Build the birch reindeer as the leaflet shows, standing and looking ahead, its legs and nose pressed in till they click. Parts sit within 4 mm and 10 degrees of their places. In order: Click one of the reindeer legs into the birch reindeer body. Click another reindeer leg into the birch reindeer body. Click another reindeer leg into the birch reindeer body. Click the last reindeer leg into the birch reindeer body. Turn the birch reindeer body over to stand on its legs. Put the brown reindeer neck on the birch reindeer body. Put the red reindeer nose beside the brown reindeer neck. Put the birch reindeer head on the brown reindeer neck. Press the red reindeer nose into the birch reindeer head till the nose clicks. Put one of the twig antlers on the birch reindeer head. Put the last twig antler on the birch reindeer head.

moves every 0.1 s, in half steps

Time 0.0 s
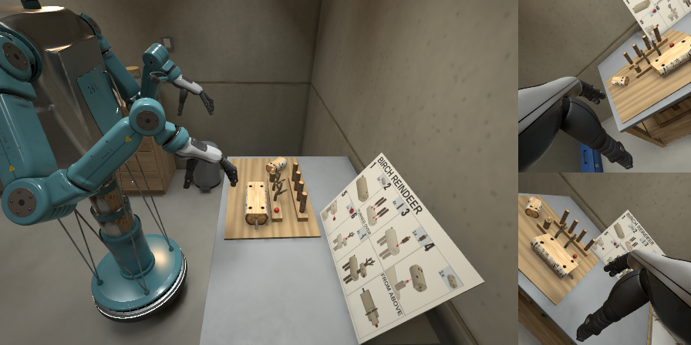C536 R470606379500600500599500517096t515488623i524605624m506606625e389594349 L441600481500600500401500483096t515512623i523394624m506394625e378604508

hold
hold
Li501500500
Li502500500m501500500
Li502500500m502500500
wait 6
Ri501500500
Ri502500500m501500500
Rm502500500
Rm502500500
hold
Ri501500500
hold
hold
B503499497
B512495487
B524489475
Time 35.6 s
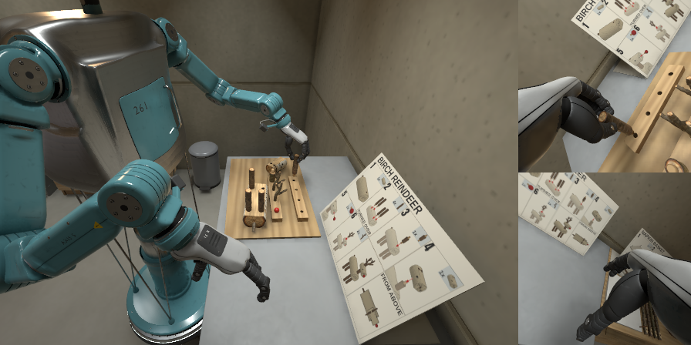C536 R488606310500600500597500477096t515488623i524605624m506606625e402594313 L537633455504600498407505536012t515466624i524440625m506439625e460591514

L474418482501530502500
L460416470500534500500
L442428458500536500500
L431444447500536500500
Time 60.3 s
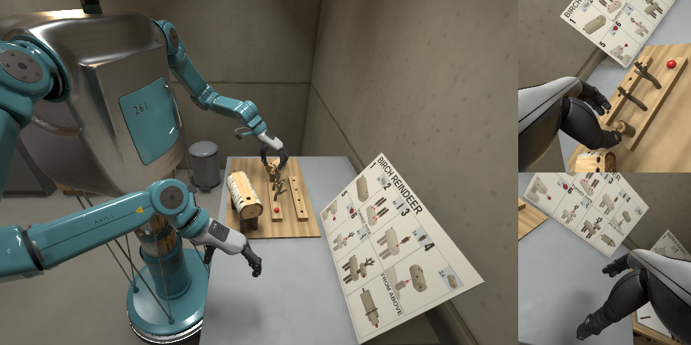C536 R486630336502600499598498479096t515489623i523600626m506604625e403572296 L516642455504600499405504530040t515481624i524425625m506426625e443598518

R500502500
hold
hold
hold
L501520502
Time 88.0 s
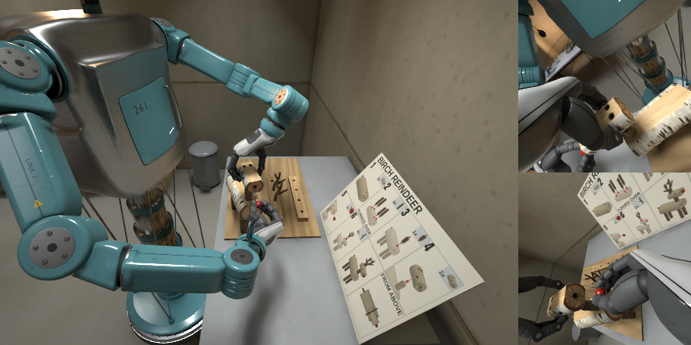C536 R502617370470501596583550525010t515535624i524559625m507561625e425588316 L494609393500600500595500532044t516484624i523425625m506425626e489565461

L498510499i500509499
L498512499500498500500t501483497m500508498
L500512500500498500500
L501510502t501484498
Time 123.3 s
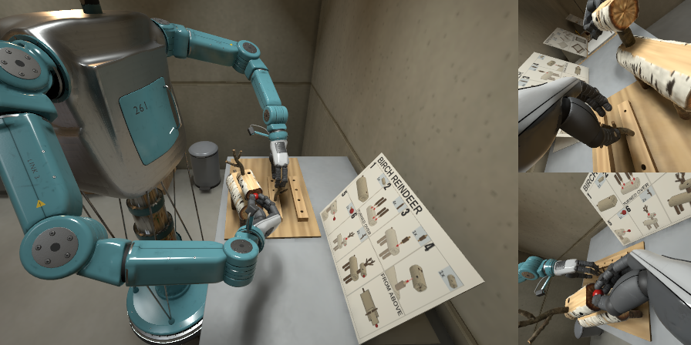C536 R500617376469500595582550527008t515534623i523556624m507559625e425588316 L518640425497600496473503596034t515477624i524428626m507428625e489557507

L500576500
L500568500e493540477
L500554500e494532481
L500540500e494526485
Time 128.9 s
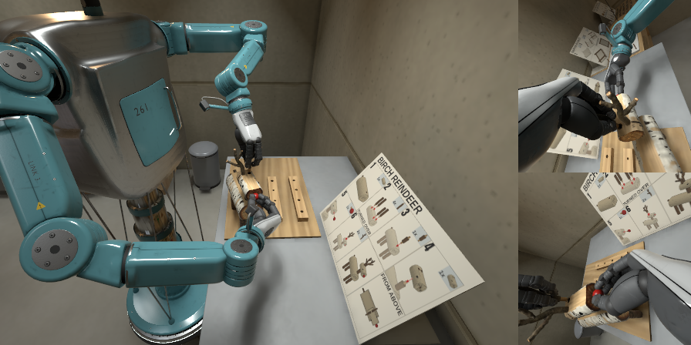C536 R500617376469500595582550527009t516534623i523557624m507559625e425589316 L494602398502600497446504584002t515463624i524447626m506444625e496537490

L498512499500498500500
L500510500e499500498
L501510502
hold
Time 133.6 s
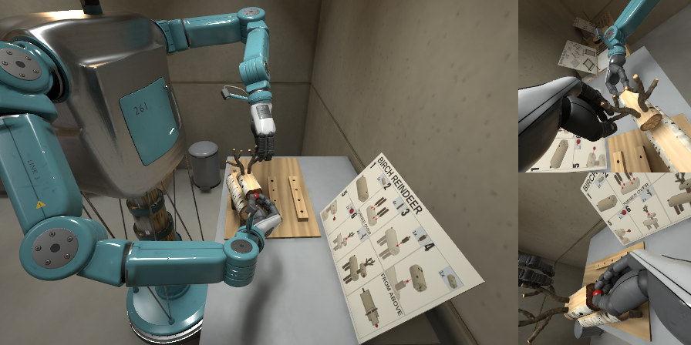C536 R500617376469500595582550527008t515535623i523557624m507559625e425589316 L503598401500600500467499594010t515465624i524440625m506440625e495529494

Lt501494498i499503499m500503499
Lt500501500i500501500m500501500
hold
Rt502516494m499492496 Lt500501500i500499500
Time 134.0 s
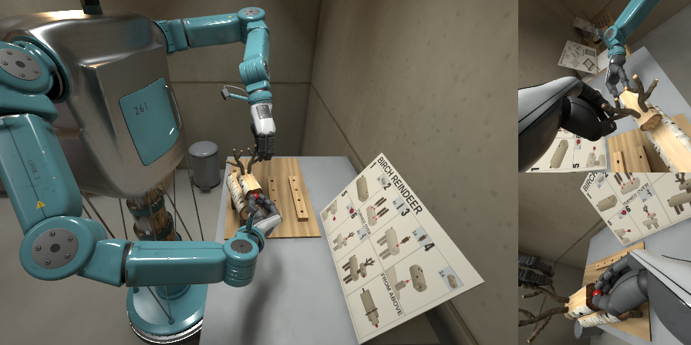C536 R500617376469500595582550527009t515535623i523557624m507559625e425589316 L503598401500600500467500594007t515464624i524441625m506442625e495529494

Lt500501500
Rt501508498i499496499m500496499 Lt500507500i500494500m500493500
Rt500500501i501500500m501500500 Lt500513501i500488501m500488500
Rt500499500i500501500m501501500 L500500500500502500500t500512501m500489500
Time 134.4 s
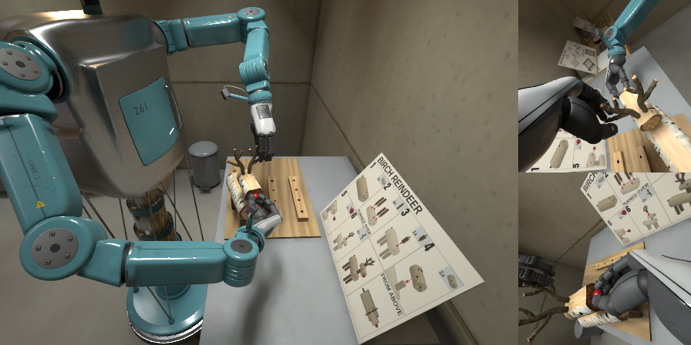C536 R500617376469500595582550527010t515533624i523557625m506560625e425589316 L503598401500600500467499594020t515470624i524435625m506435625e495529494

Rt500499500i500502500m500502500
Rt500499499i499502500m500502500 Lt500503500
Rt500498500i500503500m500503500
R504500486t500491500i500510500m500509500
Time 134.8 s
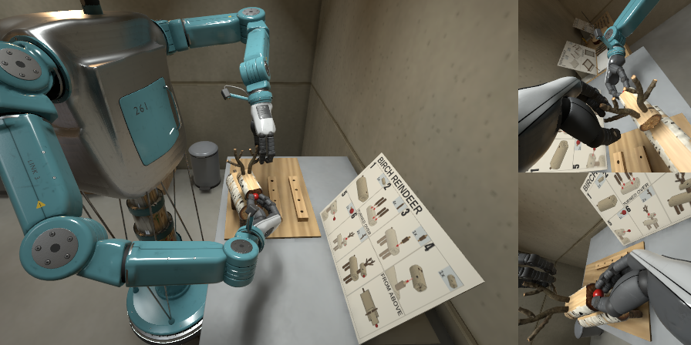C536 R500617376469500595582550527015t515532623i523560625m507562625e425589316 L503598401500600500468499595033t515477624i523429626m506429625e495529494

R514500461t500489500i501512500m500510500
R517488435t500492500 L500484500e498482499
R512466420 L500454500
R504450413 L501426504
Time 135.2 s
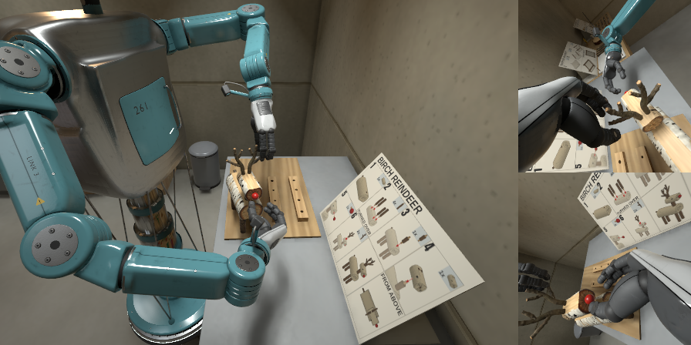C536 R503613364469500595582550527035t515522624i524572625m507572625e428585314 L504594401500600500467500595033t515477624i523429626m506429625e495525494

R495444418t500499501i500501501 L506410515
R492448429 L519420538
R492458444 L534448569
R494474464 L546476589e473502579
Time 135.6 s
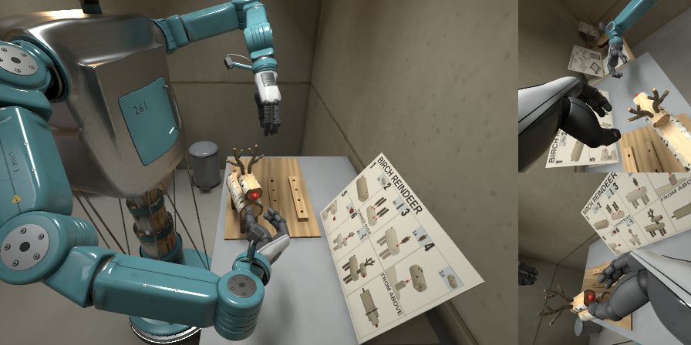C536 R502603349469500595582550527037t515521625i524573626m507572625e426579308 L507578409500600500467500595033t515477624i523429626m506429625e491519503

R498488486 L550492594e471512575
L543502583500498500500e473514564
L533504565
L523504543
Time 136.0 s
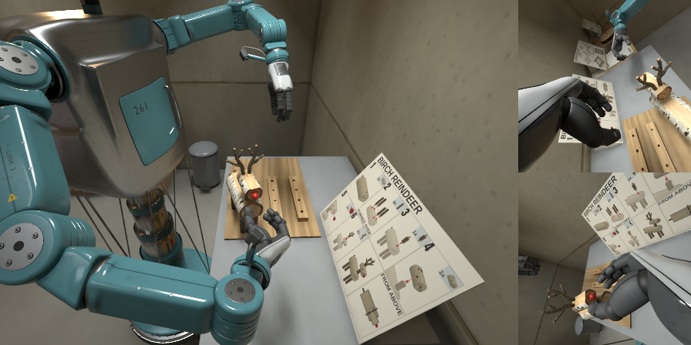C536 R502601347469500595582550527037t515521625i524573626m507572625e426578308 L516577426500600500467500594033t515477624i523429626m506429625e485522517

hold
hold
hold
L500500500
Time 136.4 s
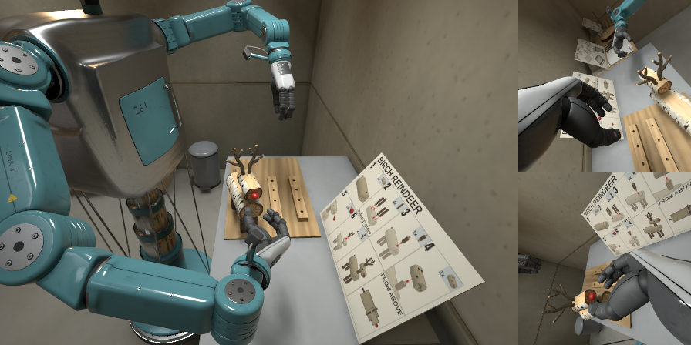C536 R502602347469500595582550527037t515521625i524573626m507572625e426578308 L517578429500600500467500594033t515477624i523429626m506429625e484523518

hold
hold
hold
hold
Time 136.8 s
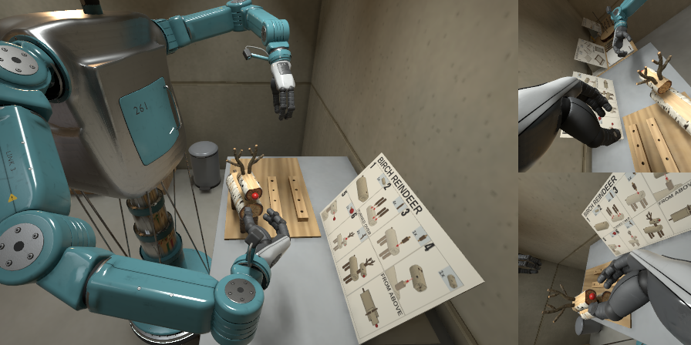C536 R502602347469500595582550527037t515521625i524573626m507572625e426578308 L517578429500600500467500594033t515477624i523429626m506429625e484523518

hold
hold
hold
hold
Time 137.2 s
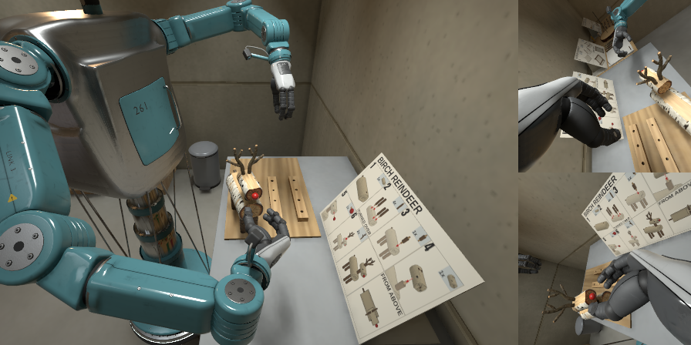C536 R502602347469500595582550527037t515521625i524573626m507572625e426578308 L517578429500600500467500594033t515477624i523429626m506429625e484523518

done
